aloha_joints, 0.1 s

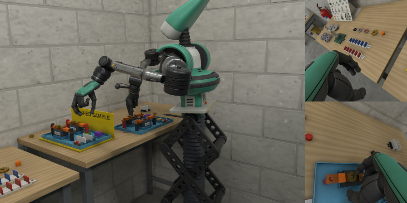R joints 97 14 -110 113 -111 97 -30, 363 -4 93, -6 8 -100, 66 -75 -10, 23, tips 15 21 124, 14 74 126, 6 44 74, -10 40 66, -21 39 59. L joints 108 120 -96 134 58 -81 59, 314 500 223, 0 0 -100, -71 -71 1, 36, tips 15 -21 125, 23 -72 126, 7 -72 126, -10 -40 66, -22 -39 59. Torso joints 326. Base. Camera -406 1478 502, 38 -90 -20, -92 -38 -3
[1.881, 2.098, -1.684, 2.344, 1.006, -1.407, 1.034, 0.37, 0.015, -0.021, 0.125, 0.023, -0.072, 0.126, 0.007, -0.072, 0.126, -0.010, -0.040, 0.066, -0.022, -0.039, 0.059, 1.692, 0.236, -1.928, 1.974, -1.930, 1.698, -0.520, 0.24, 0.015, 0.021, 0.124, 0.014, 0.074, 0.126, 0.006, 0.044, 0.074, -0.010, 0.040, 0.066, -0.021, 0.039, 0.059, 0.326, 0.000, 0.000, 0.000]

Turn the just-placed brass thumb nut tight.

[1.887, 2.094, -1.671, 2.342, 1.016, -1.418, 1.030, 0.37, 0.015, -0.021, 0.125, 0.023, -0.072, 0.126, 0.007, -0.073, 0.126, -0.010, -0.040, 0.065, -0.022, -0.039, 0.060, 1.785, 0.362, -2.001, 2.140, -2.109, 1.477, -0.925, 0.24, 0.015, 0.021, 0.124, 0.014, 0.073, 0.126, 0.006, 0.044, 0.074, -0.010, 0.040, 0.066, -0.021, 0.040, 0.059, 0.321, 0.000, 0.000, 0.001]
